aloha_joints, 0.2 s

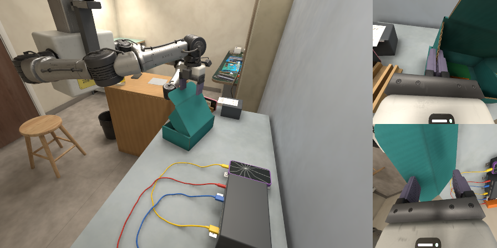R joints 98 -7 -81 50 91 -101 -29, 601 94 1035, 1 0 -100, 100 -5 1, 72. L joints 76 48 -100 120 -18 -74 104, 585 196 921, 100 -1 -8, -1 -100 3, 2. Torso joints 228. Base. Camera 938 -526 1336, -40 72 -57, 85 52 5
[1.328, 0.845, -1.748, 2.103, -0.309, -1.290, 1.809, 0.02, 1.713, -0.120, -1.412, 0.876, 1.584, -1.767, -0.510, 0.76, 0.228, 0.000, 0.000, 0.000]

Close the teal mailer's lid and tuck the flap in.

[1.331, 0.844, -1.747, 2.104, -0.292, -1.294, 1.801, 0.00, 1.676, -0.085, -1.431, 0.984, 1.582, -1.739, -0.443, 0.77, 0.228, 0.000, 0.000, 0.000]
